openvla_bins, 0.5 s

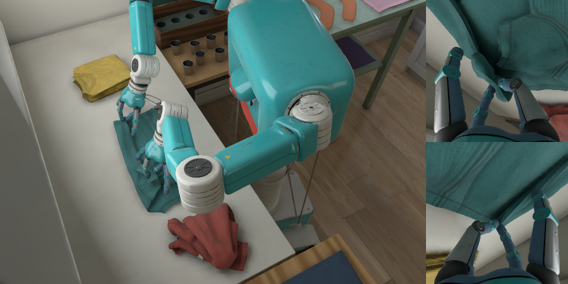R -294 -81 1307, -41 71 58, -79 4 -61, 0, tips 0 -5 123, 76 0 122, 0 8 125, -75 0 122. L -182 93 1142, -35 77 54, 69 -18 70, 0, tips 0 6 123, 75 0 122, 0 -8 125, -76 0 122. Base. Camera 1799, 1 -61 -79

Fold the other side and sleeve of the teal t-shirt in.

133 129 134 128 126 130 0 128 128 128 128 128 128 128 128 128 128 128 128 141 130 142 123 113 120 0 128 128 128 128 128 128 128 128 128 128 128 128 128 128 128
